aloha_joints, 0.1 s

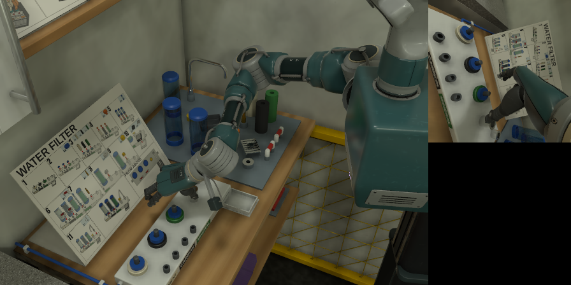R joints 66 39 -94 118 19 -86 63, 502 -85 101, 14 -38 -92, 96 28 4, 96, tips 15 -12 123, 23 105 125, 6 102 126, -10 40 66, -21 39 60. Torso joints 801. Base. Camera 282 708 962, 10 -76 -64, -99 -12 -2
[1.148, 0.676, -1.649, 2.059, 0.329, -1.506, 1.093, 1.00, 0.015, -0.012, 0.123, 0.023, 0.105, 0.125, 0.006, 0.102, 0.126, -0.010, 0.040, 0.066, -0.021, 0.039, 0.060, 0.801, 0.000, 0.000, 0.000]

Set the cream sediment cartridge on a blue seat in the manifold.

[1.147, 0.676, -1.649, 2.059, 0.329, -1.506, 1.093, 1.00, 0.015, -0.013, 0.123, 0.023, 0.106, 0.125, 0.007, 0.106, 0.125, -0.010, 0.040, 0.066, -0.021, 0.039, 0.060, 0.801, 0.000, 0.000, 0.000]
